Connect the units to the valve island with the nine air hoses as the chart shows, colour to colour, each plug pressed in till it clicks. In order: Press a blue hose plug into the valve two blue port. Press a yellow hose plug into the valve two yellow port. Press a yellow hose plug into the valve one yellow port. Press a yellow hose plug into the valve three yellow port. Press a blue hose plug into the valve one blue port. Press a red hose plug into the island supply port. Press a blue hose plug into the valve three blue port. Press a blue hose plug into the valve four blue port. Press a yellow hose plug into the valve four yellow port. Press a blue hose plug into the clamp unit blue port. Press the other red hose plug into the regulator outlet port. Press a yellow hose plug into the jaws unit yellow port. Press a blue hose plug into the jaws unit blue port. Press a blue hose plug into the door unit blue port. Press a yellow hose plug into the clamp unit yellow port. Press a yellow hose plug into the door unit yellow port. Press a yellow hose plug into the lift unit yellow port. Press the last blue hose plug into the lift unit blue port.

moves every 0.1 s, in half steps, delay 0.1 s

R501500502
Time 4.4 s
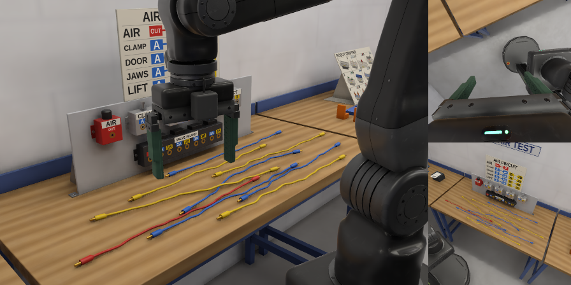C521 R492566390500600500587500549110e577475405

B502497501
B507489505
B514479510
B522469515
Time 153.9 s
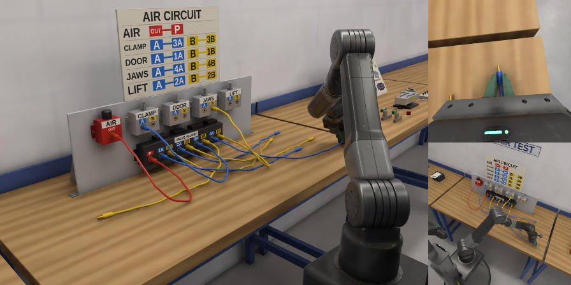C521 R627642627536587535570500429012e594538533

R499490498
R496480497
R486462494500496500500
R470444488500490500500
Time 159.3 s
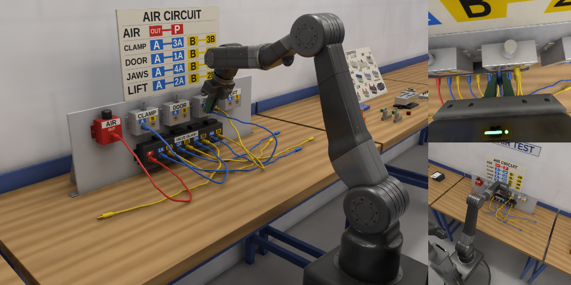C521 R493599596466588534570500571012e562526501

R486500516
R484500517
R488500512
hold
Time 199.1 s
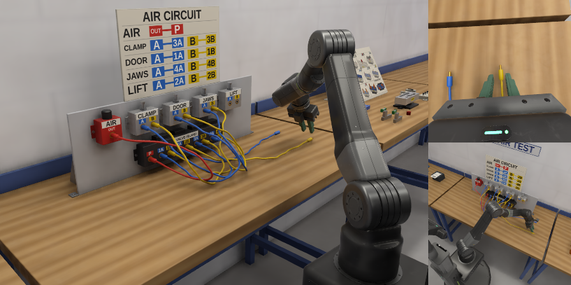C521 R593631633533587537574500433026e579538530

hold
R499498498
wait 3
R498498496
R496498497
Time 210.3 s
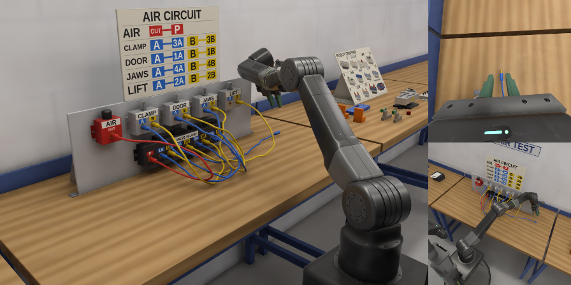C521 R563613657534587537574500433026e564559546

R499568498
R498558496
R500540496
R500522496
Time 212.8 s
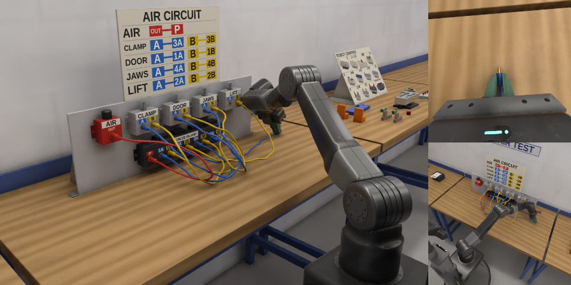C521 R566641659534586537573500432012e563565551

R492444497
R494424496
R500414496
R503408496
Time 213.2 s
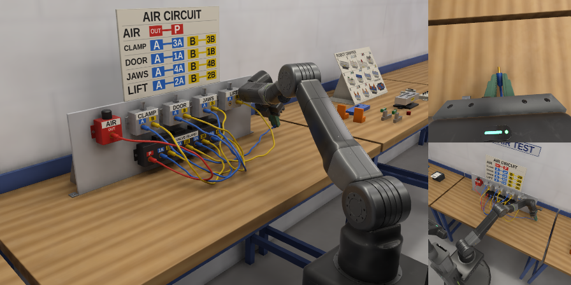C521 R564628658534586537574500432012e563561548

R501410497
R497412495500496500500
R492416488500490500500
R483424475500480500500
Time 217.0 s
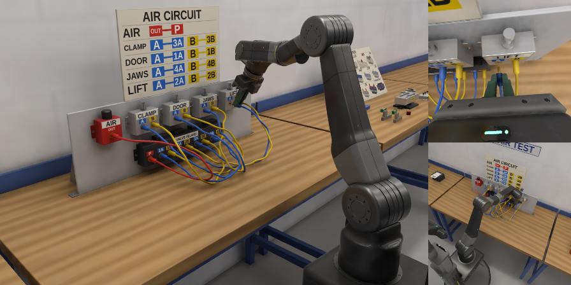C521 R519599617465587535570500571012e570528511

R493496504
R493498504
R494498505
R494498505
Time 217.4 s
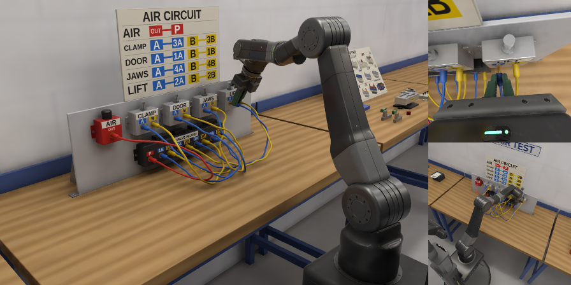C521 R518599618465587535571500571012e569529512

R492498506
R492498506
R490498507
R489498510
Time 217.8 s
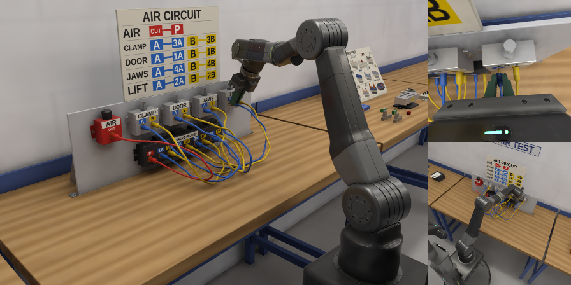C521 R517599619465587534570500571012e568530514

R491498509
R489498510
R486498511
R485498514
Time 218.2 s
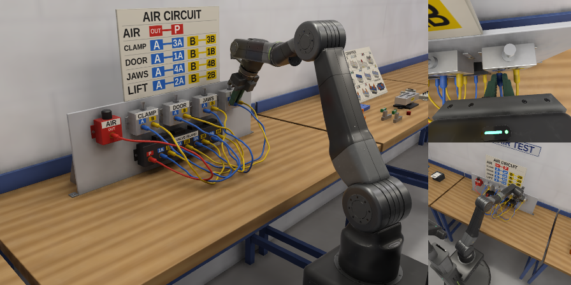C521 R516599620466588533570501571012e567531515

R483498515
hold
hold
R494498505
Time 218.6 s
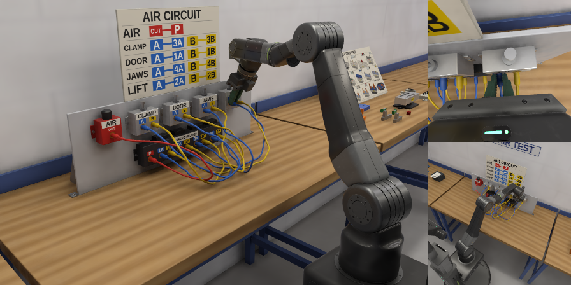C521 R515599621466588533570501571011e566532516

R496498502
R500498500
R501498497
R504498494
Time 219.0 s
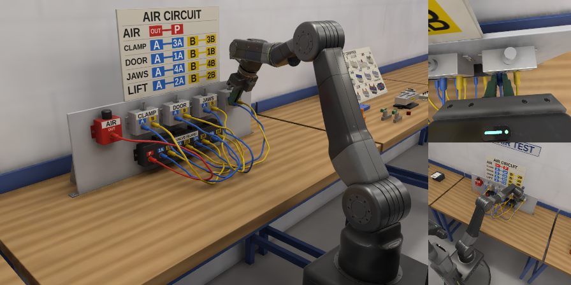C521 R515599621465587534570500571011e566531515

R505498493
hold
hold
hold
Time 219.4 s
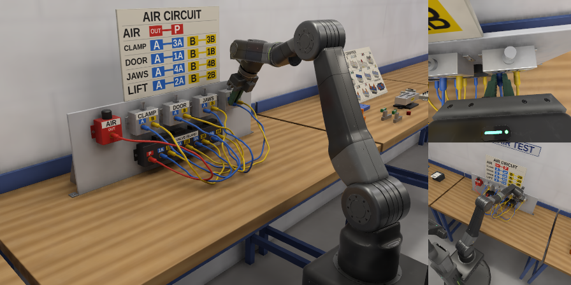C521 R515599621464587535571500571011e567531514

R504498494499500498514
hold
R503498496
hold
R503498496
R502498495
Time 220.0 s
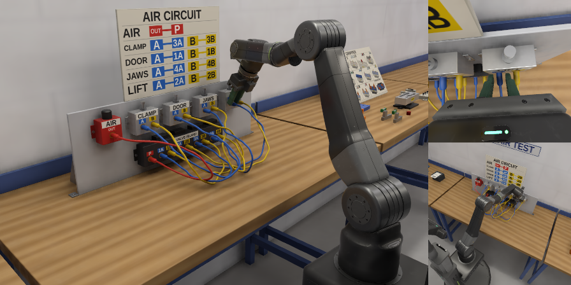C521 R515598621465587535571500571025e567531514

R505492493
R506484490
R514472484
R525460474500500500534
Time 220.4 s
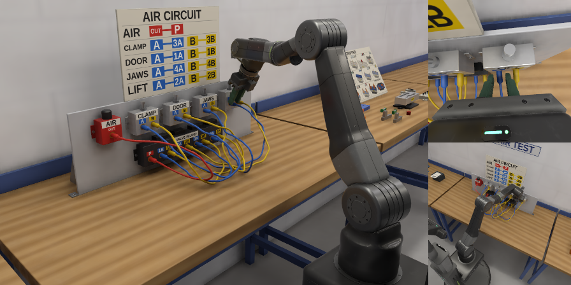C521 R516597620465587535571500571025e568530513

R541444460
R552436448
R565432433
R571430427
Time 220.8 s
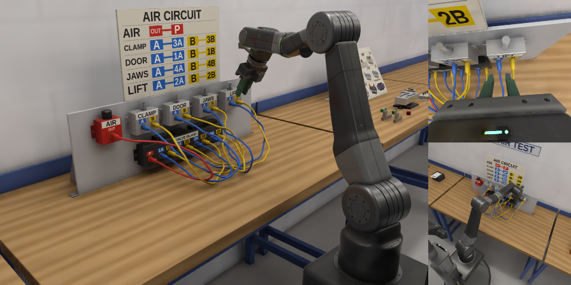C521 R524587612465587535571500571027e574524504

R574430424
R573432427
R567440432
R557448443
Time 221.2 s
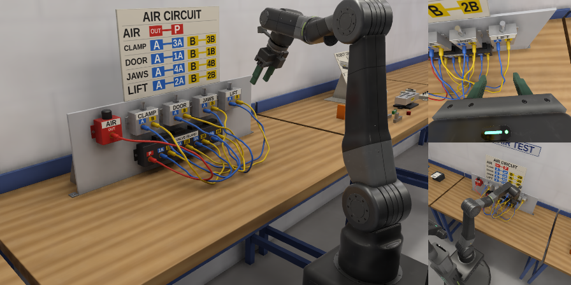C521 R539572597465587535571500571059e585517487

R539464461
R524478475
R510492488
hold
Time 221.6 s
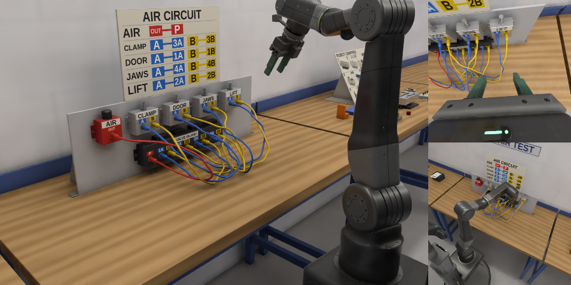C521 R549564588465587535571500571059e591515477

hold
hold
hold
hold
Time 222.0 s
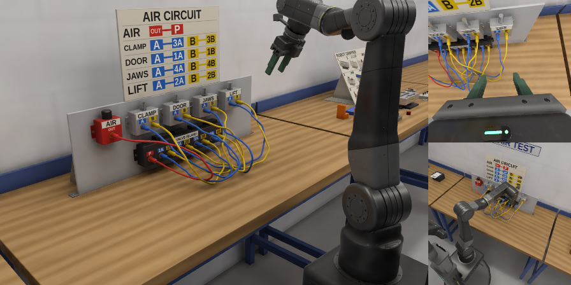C521 R549564588465587535571500571059e591515477

hold
hold
hold
hold
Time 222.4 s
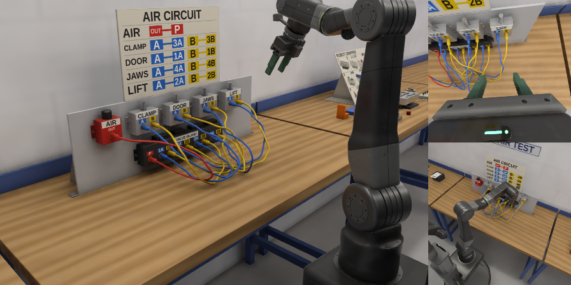C521 R549564588465587535571500571059e591515477

hold
hold
hold
hold
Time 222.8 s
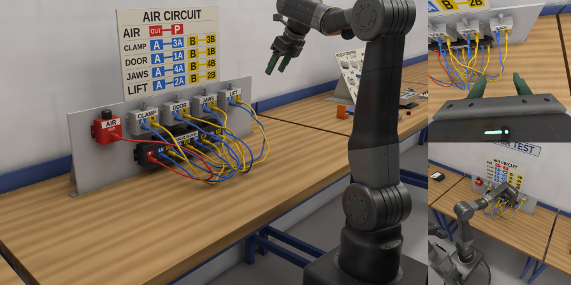C521 R549564588465587535571500571059e591515477

done
